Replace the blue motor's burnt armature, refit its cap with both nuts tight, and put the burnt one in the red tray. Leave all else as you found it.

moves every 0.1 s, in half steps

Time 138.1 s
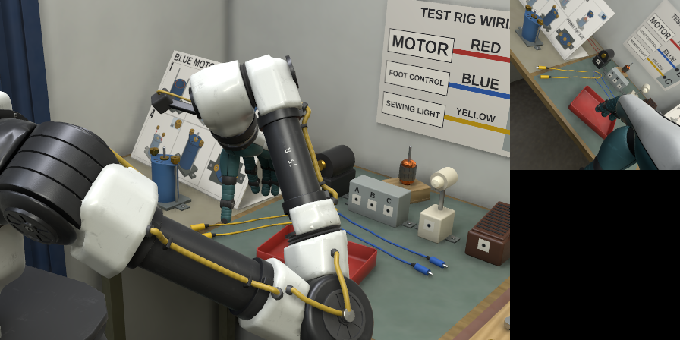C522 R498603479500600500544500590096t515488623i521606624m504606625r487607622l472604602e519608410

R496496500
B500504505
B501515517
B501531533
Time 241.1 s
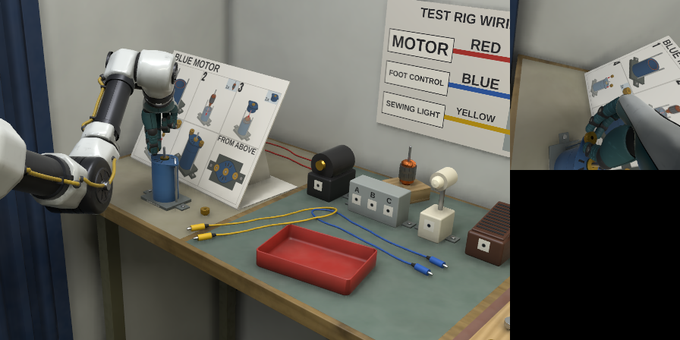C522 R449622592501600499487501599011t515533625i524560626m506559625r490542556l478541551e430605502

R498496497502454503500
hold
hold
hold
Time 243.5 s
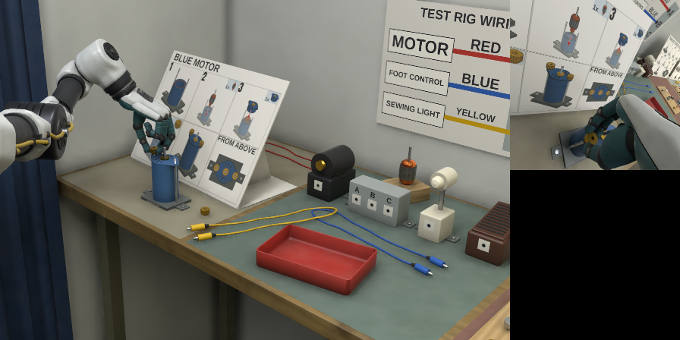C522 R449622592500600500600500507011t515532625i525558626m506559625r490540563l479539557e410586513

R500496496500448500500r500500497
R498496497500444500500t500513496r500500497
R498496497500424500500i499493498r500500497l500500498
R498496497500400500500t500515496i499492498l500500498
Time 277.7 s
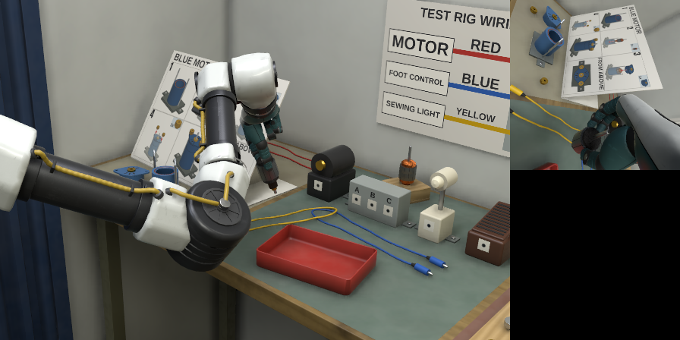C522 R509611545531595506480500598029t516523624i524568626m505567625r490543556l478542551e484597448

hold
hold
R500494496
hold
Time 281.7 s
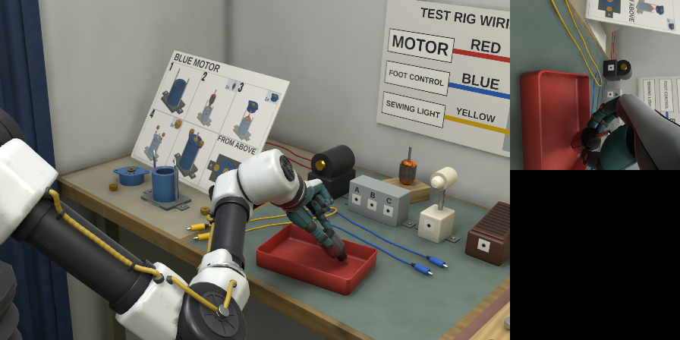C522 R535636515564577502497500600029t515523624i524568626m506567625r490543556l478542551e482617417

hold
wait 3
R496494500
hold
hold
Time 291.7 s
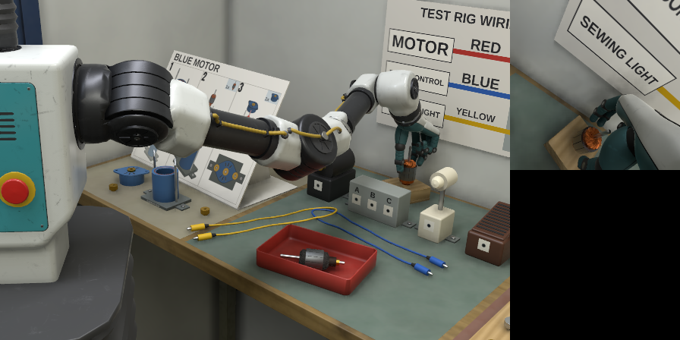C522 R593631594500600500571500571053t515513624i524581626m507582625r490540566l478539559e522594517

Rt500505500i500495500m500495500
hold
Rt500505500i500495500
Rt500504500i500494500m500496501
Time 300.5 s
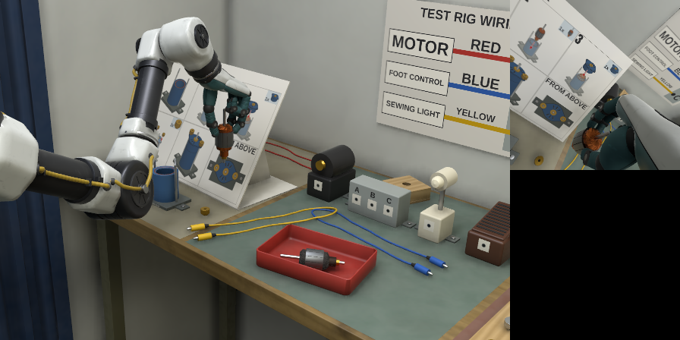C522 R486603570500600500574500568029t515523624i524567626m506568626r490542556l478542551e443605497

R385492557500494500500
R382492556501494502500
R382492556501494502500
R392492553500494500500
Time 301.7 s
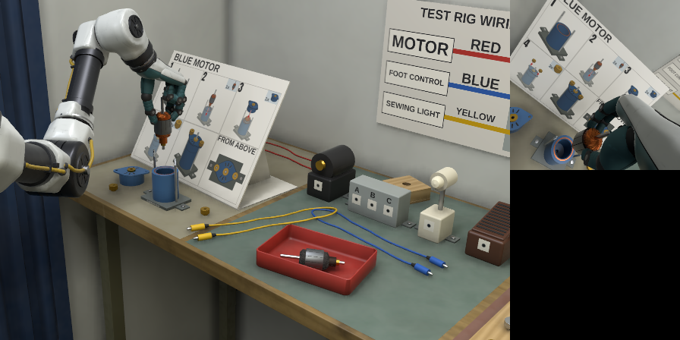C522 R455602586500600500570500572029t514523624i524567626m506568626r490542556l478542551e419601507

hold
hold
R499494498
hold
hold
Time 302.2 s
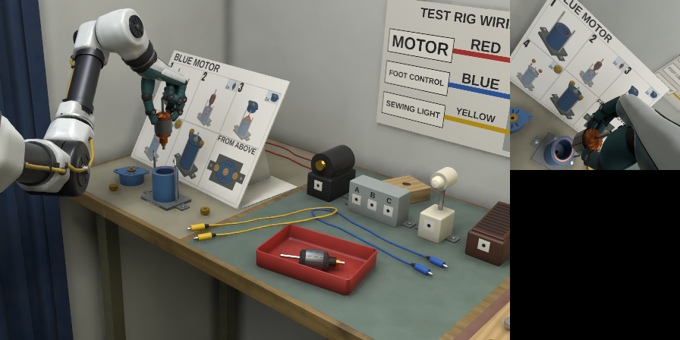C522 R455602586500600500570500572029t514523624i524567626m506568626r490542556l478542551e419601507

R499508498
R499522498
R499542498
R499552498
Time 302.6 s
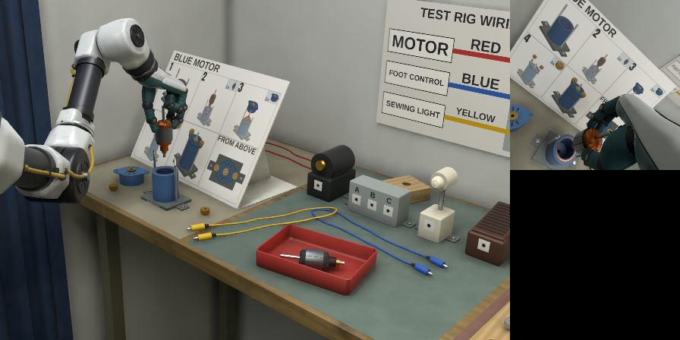C522 R456608586500600500570500572029t514523624i524567626m506568626r490542556l478542551e419603505

R497560499
R496564498
R496560498
R498554497
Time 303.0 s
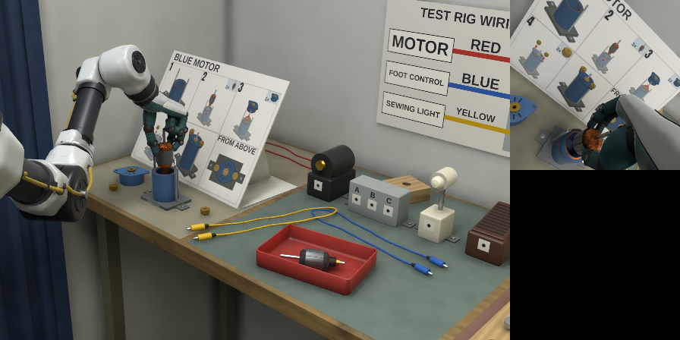C522 R456621586500600500570500572029t514523624i524567626m506568626r490542556l478542551e418610501

R499540498
R498532497
R497520499
R496514498t504528492
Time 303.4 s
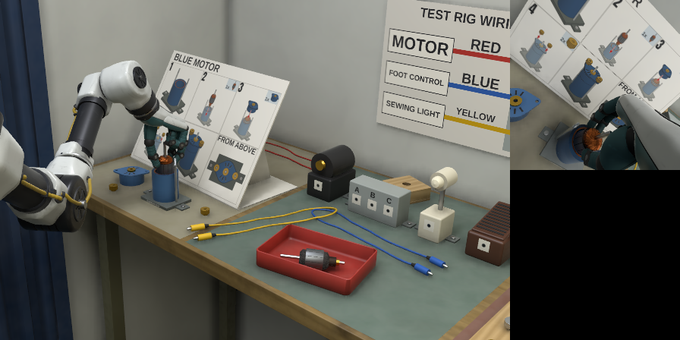C522 R456628586500600500570500572029t514523624i524567626m506568626r490542556l478542551e418613499

R497504499
hold
hold
R498494497
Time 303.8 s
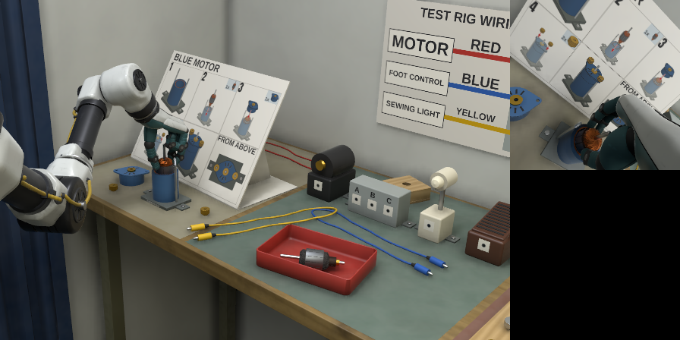C522 R456629586500600500570500572029t515523624i524567626m506568626r490542556l478542551e418613498

hold
R498496497
R499502498
R497506499
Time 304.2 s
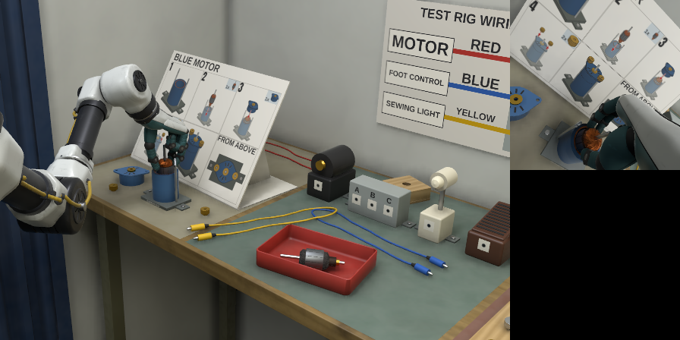C522 R456629586500600500570500572029t515523624i524567626m506568626r490542556l478542551e418614498

R496508498
R496504498t501515497i499492498m500493498
Rt500501500i500500501m500499500
Rt500498500i500502500m500502500
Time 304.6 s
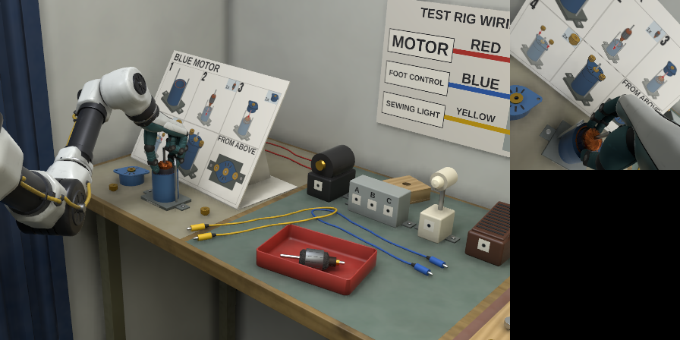C522 R456630586500600500570500571030t515522625i524567626m506568626r490542556l478542551e418614498

Rt500496500i500504500m500504500
R499502498t500491499i500512499m500510499r500499502l500499501
Rt500489499i499515499m500514499r500497503l501497503
Rt500494500i499515499m500513499r500498506l500498505
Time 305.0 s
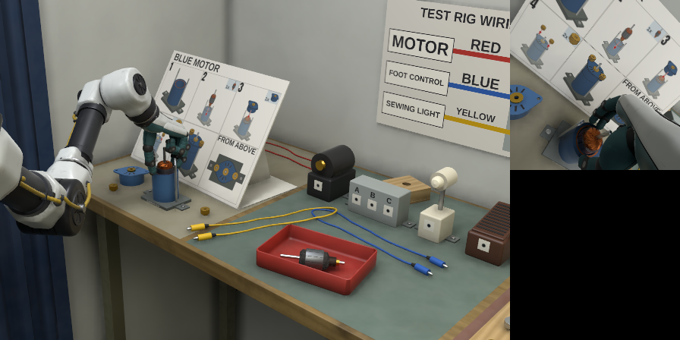C522 R456631586500600500570500572052t515512624i524580625m506580625r490540558l478540553e418614498

Rt500499500i500506500m500510500r500499504l500499503
Ri500499500m500500501r500500503l500500502
Ri500496501m500496501r500500502l501500502
Rr500500502
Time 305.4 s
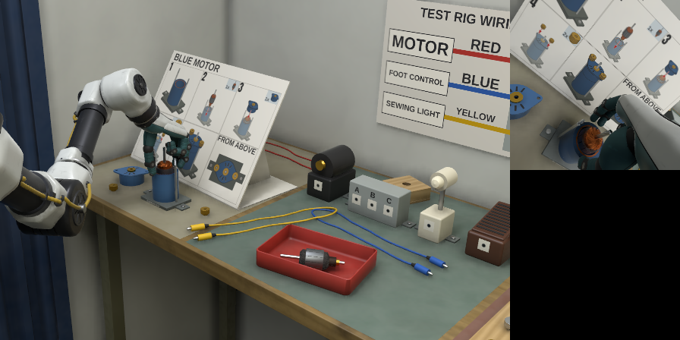C522 R456631586500600500570500571055t515513624i523582625m506583625r490540562l478539556e418614498

Rr500500502
Rr500500502l500500502
Rr500500502
Rr500500502l500500502
hold
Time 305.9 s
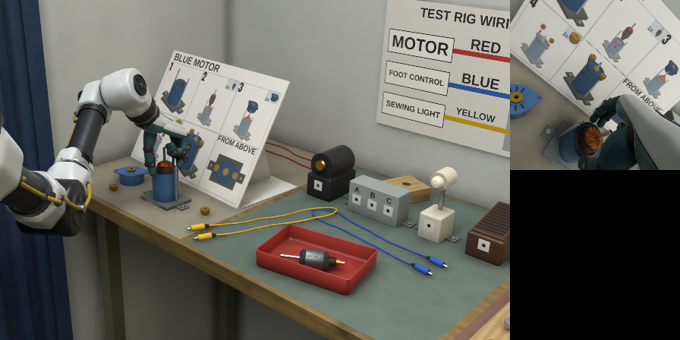C522 R456631586500600500570500572052t515513624i523580626m506581625r490540565l478539558e418614498

hold
hold
R499496498
hold
hold
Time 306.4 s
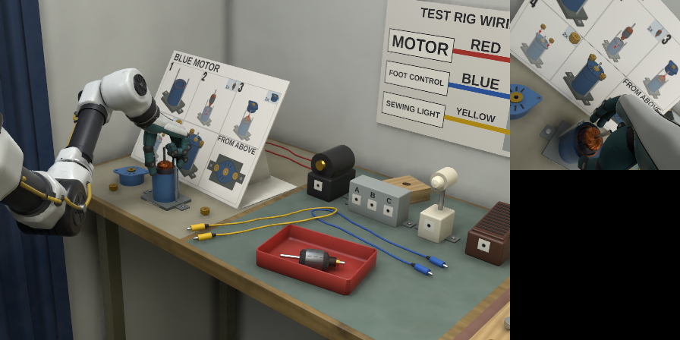C522 R456631586500600500570500572052t515513624i523580626m506581625r490540566l478539559e418614498

R499482498
R499466498
R499444498
R498432497
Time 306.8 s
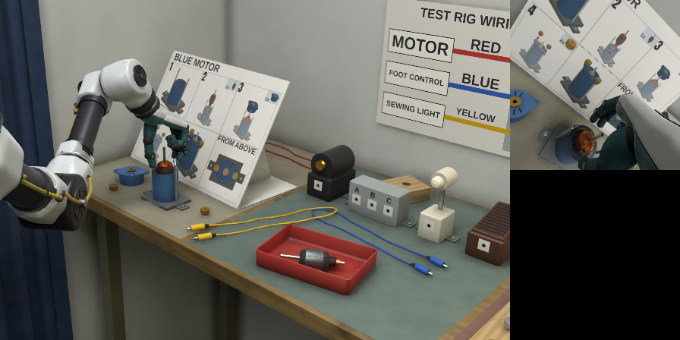C522 R456625586500600500570500571052t515513624i523580626m506581625r490540566l478539559e419613499

R496420498
R492424502500496500500t500494500i500506500m500506500
R467446534500478500500t500488500i500512500m500512500
R438476565500458500500
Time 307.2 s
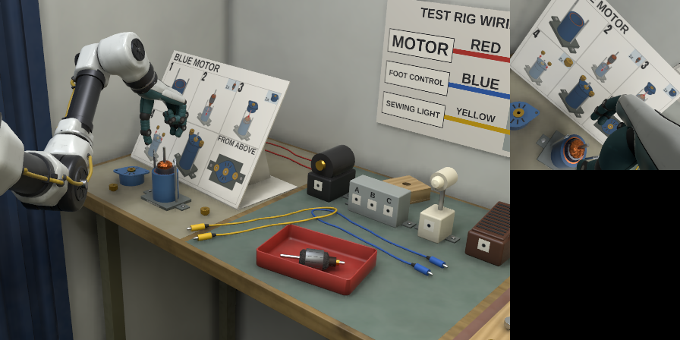C522 R453613590500600500564500577068t515505624i523588626m506589626r490540566l478539559e418606504

R419504588500440500500
R418524589500436500500t500498500
R426548579500438500500
R437570566503446501500
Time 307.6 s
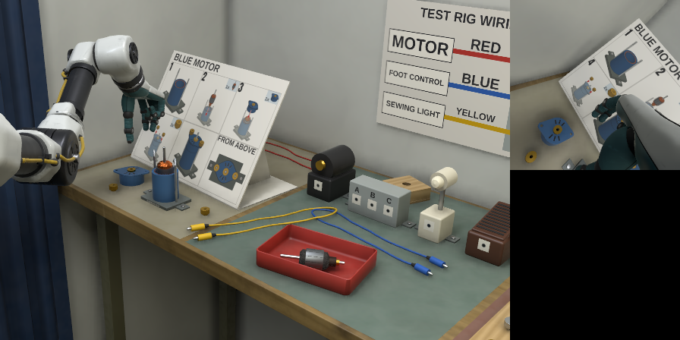C522 R438619606500600499529501596076t515501624i523592626m506592625r490540566l478539559e414596509

R451594550503452501500
R465600535503462501500
R480574517502476499500
R491534505
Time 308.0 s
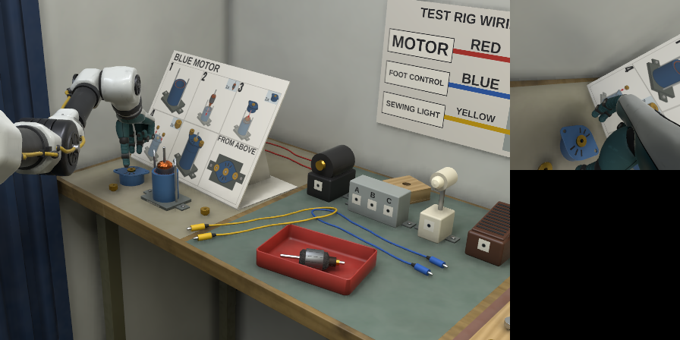C522 R433635612500600499508501600076t515501624i523592626m506592625r490540566l478539559e414593511

hold
R498498497
hold
R497504499
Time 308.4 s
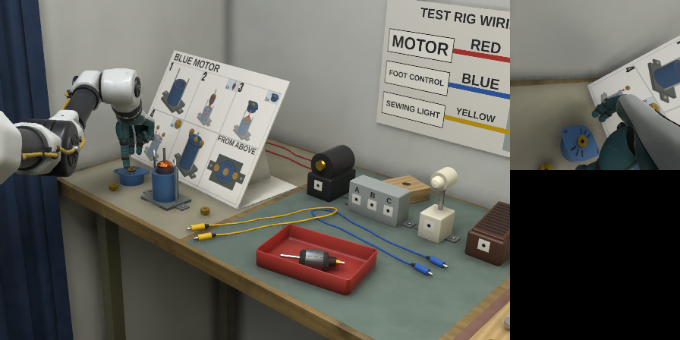C522 R433636612500600500507500600076t515501624i523592626m506592625r490540566l478539559e414593510

R497514499
R496526498
R496530498
R498532497
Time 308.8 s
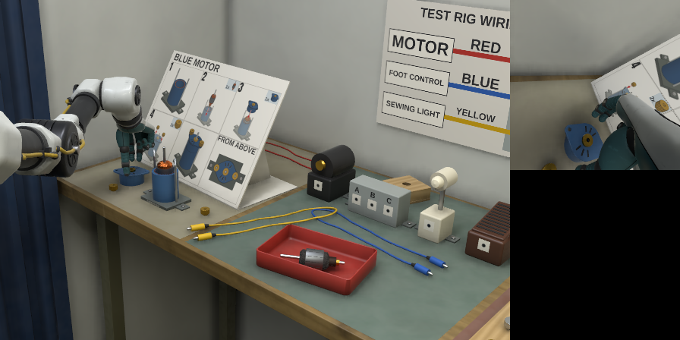C522 R432641612500600500507500600076t515501624i523592626m506592625r490540566l478539559e414593510

R498528497
R498524497
R498516497
R498508497
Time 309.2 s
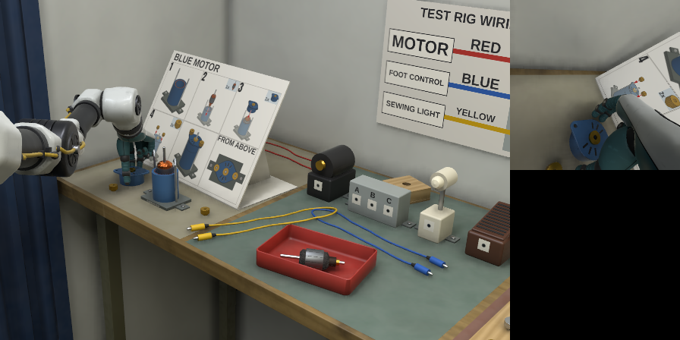C522 R432646613500600500507500600076t515501624i523592626m506592625r490540566l478539559e414593510

hold
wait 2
Rt500506500i500497500m500495500
hold
Ri500497500m500495500
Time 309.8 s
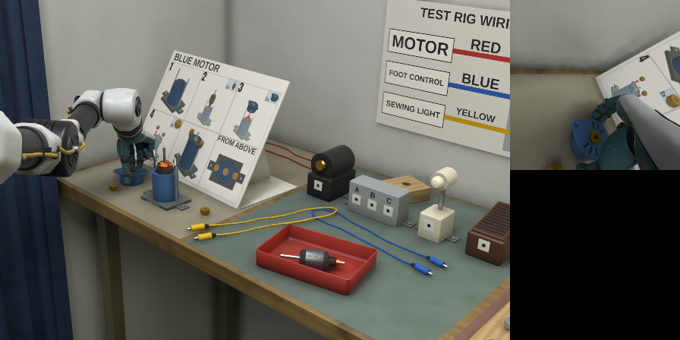C522 R432646612500600500507500600069t515505624i523590626m506589625r490540566l478539559e414593510

Rt500505500i500497500m500495500
Rt500505500i500497500m500495500
Rt500505500i500497500m500495500
Rt500504500i500497500m500495500
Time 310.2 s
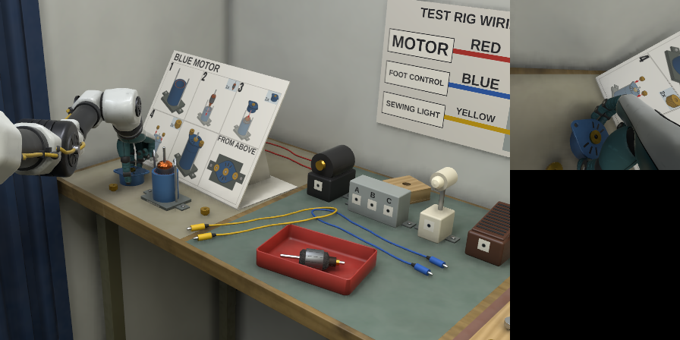C522 R432646612500600500507500600059t515510624i523587626m506583626r490540566l478539559e414593510

Rt500504500i500496500m500495500
Rt500499500m500499500
Ri500496500
Ri500496500
Ri500496500
Ri500499500
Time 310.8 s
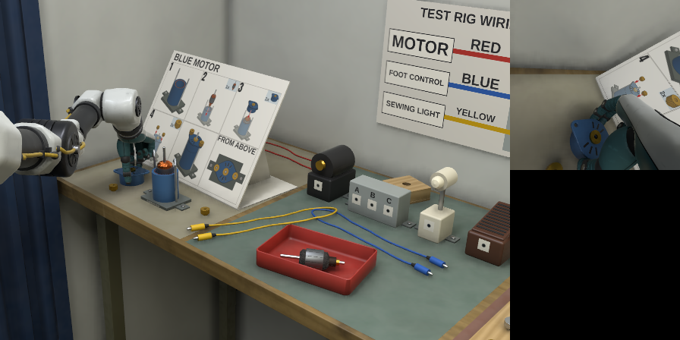C522 R432646613500600500507500600056t515510624i523581626m506581626r490540566l478539559e414593510

Rt501510500i500497500m500495499r500500499
Rt501520498i500492499m500491498r500500497l501500497
Rt502526496i499488498m500488497
Rm500488497r500500497
Rt502525495i499486498m500486497r500500497l501500498
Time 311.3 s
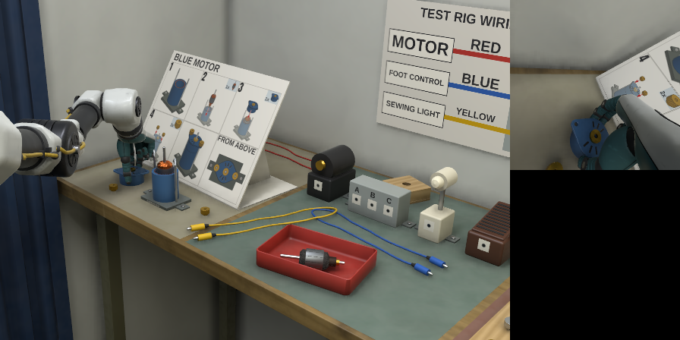C522 R432646612500600500507500600052t515513624i524580625m506580625r490540563l479539557e414593510

Rl500500498
Rr500500497l500500498
Rm500487497r500500497l500500498
R498494497
R498484497t501525495r500501498l500501498
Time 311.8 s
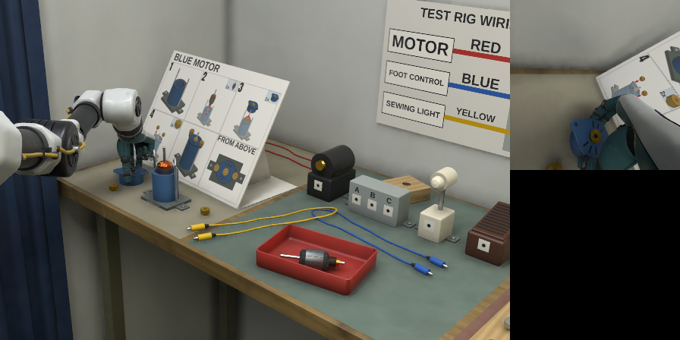C522 R432646612500600500507500600051t515513624i524580625m506579625r491540559l479539553e414593510

R498470497
R498454497
R498438497r499501499l500501499
R502416492500508500500
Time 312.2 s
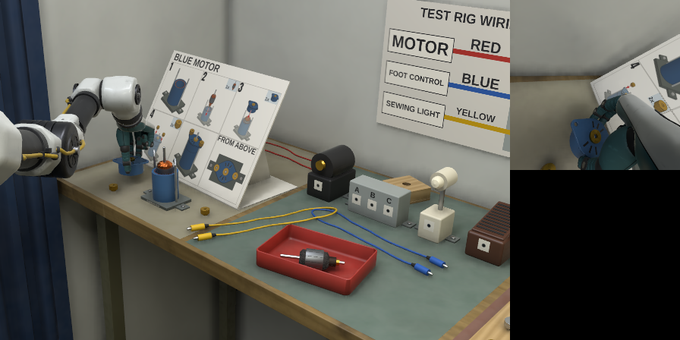C522 R433638612500600500508500600051t515513624i524580625m506579625r490541557l478541552e414593510

R508398486500516500500
R515392475500524500500r500501499l500501499
R523394468500528500500
R535404453500536500500
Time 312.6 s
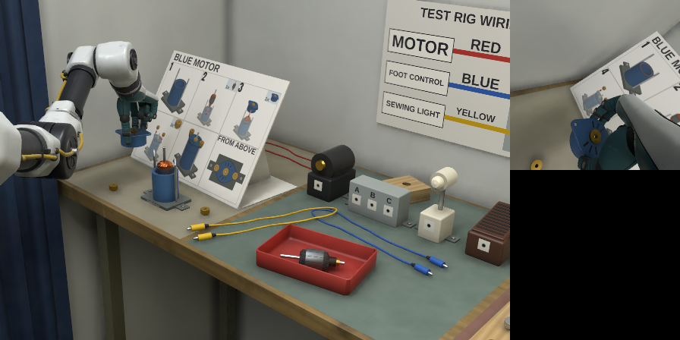C522 R435621609500600500521500598051t515513624i524580625m506579625r490542556l478542551e414594510

R549420441498544501500r500502499
R559444427498552501500
R567464421500556500500
R570482414499558498500
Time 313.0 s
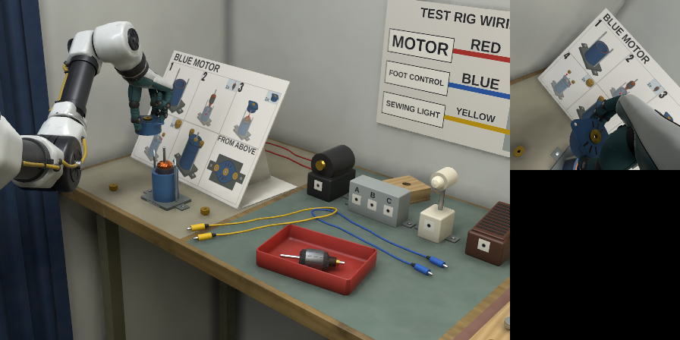C522 R448609595500600501554499584051t515513624i524580625m506579625r490543556l478542551e416599508

R569494417499554498500
R545510443497534499500
R521522473
R501520495
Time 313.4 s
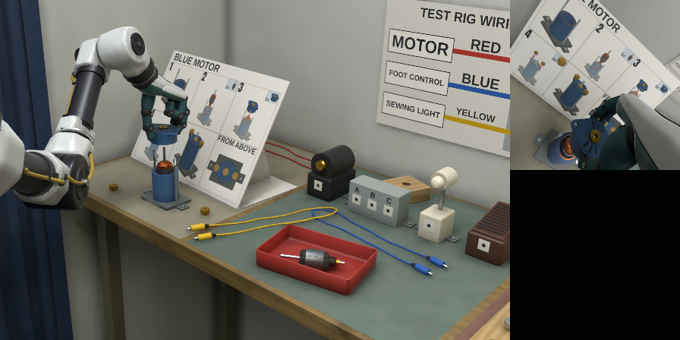C522 R456611586500600500570500572051t515513624i524580625m506579625r490543556l478542551e419605504

hold
hold
hold
R498506497
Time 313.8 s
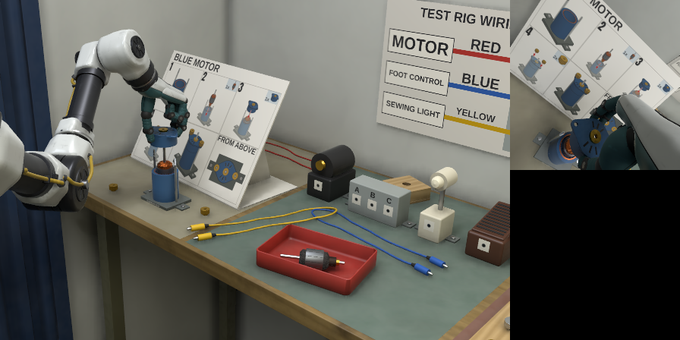C522 R456612586500600500570500572051t515513624i524580625m506579625r490543556l478542551e419606504

R496518498
R496530498
R497532499
R499532498
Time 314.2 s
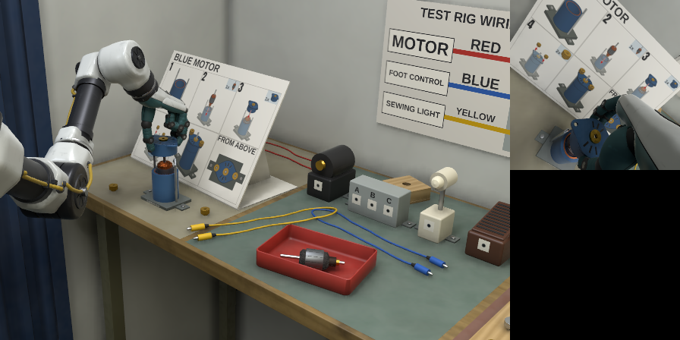C522 R455618586500600500570500572051t515513624i524580625m506579625r490543556l478542551e419609502

R498530497
R498524497
R496522498
R497518499
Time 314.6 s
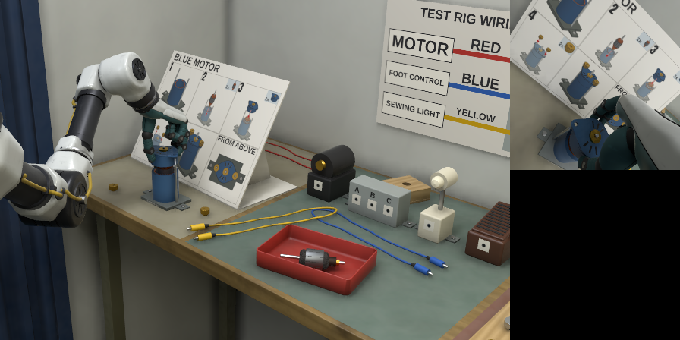C522 R455624586500600499570500572051t515513624i524580625m506579625r490543556l478542551e418611500

R497514499
R499506498
hold
hold
R496496498
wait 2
